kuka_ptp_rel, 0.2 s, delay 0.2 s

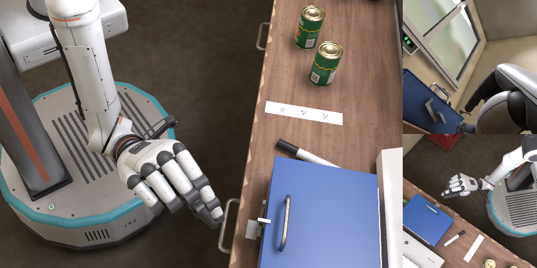R joints 100 53 116 29 -126 51, 37 -695 55, 14 -95 -27, -2 -27 96, 12, tips 23 43 176, 23 89 178, 9 62 96, -14 59 85, -32 57 77. Torso joints 420. Camera -146 -927 671, 34 49 -80, 84 -55 2

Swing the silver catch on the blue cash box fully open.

PTP_REL {A1 1.24, A2 -1.63, A3 1.46, A4 -1.27, A5 0.18, A6 0.18}
GRIP(41.3)
SET_thumb({thumb_x -0.5, thumb_y -3.8, thumb_z 0.1})
SET_index({index_x -0.3, index_y 4.3, index_z 0.0})
SET_middle({middle_x -1.0, middle_y -0.1, middle_z 7.6})
SET_ring({ring_x 0.2, ring_y -0.1, ring_z 1.7})
SET_little({little_x 0.1, little_y -0.2, little_z 2.3})
